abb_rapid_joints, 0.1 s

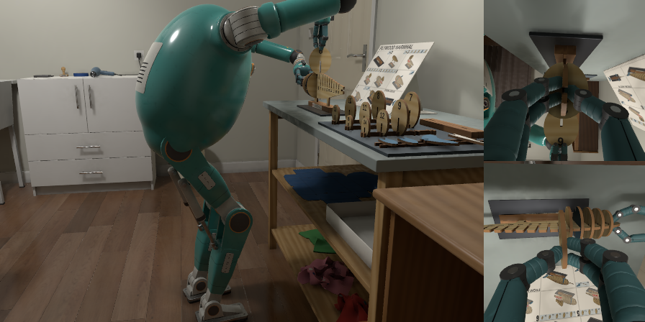R joints 125 41 -65 86 105 -99 -3, 493 11 1054, 2 10 -99, 19 98 11, 0, tips 0 -9 144, 12 9 146, -12 8 146. L joints 95 72 -82 78 -19 70 -10, 531 160 904, -20 -86 -47, 97 -23 1, 0, tips 0 9 145, 12 -8 146, -12 -8 146. Torso joints 401. Base. Camera -442 -1494 1017, 35 90 -24, 93 -37 -1
T_ROB_R: MoveAbsJ [125.1,41.5,-64.6,85.7,104.6,-99.4,-3.5], vmax, fine, tool0;
T_ROB_R: g_MoveTo 0.0;
T_ROB_R: Set_thumb [0.0,-8.6,144.4];
T_ROB_R: Set_index [11.5,8.9,145.9];
T_ROB_R: Set_middle [-11.5,8.1,146.2];
T_ROB_L: MoveAbsJ [94.8,71.7,-82.3,77.6,-18.8,70.4,-9.8], vmax, fine, tool0;
T_ROB_L: g_MoveTo 0.0;
T_ROB_L: Set_thumb [0.0,8.8,144.7];
T_ROB_L: Set_index [11.5,-8.2,146.0];
T_ROB_L: Set_middle [-11.5,-8.2,146.0];
Set_torso [401.2];
Set_base [0.0,0.0,0.0];

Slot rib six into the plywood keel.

T_ROB_R: MoveAbsJ [123.8,42.2,-66.8,88.0,103.9,-96.3,-3.1], vmax, fine, tool0;
T_ROB_R: Set_thumb [0.0,10.8,134.0];
T_ROB_R: Set_index [11.5,-6.6,138.5];
T_ROB_R: Set_middle [-11.5,-8.3,138.2];
T_ROB_L: MoveAbsJ [95.1,71.9,-82.2,77.8,-18.9,70.4,-9.6], vmax, fine, tool0;
T_ROB_L: Set_thumb [0.0,-11.1,133.8];
T_ROB_L: Set_index [11.5,7.6,138.7];
T_ROB_L: Set_middle [-11.5,6.9,138.9];
Set_torso [399.9];
